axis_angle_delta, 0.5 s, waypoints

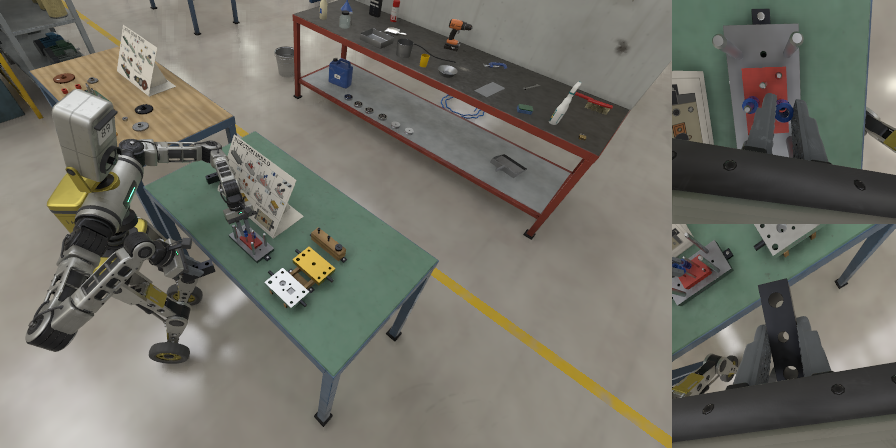R 393 -291 1161, 45 21 -86, 42 -91 0, 26. L 477 19 952, 17 -30 -94, -87 -49 0, 16. Base. Camera 736 -887 2108, 8 63 -77, 100 -5 7

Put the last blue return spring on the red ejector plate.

right position: -0.1 0.0 0.2; rotation: 0.26 -0.97 -0.02 0.1; gripper: 1.4
left position: 0.0 0.0 -4.0; rotation: -0.43 -0.90 0.09 0.1; gripper: 0.0
base: 0.0 0.0 0.0
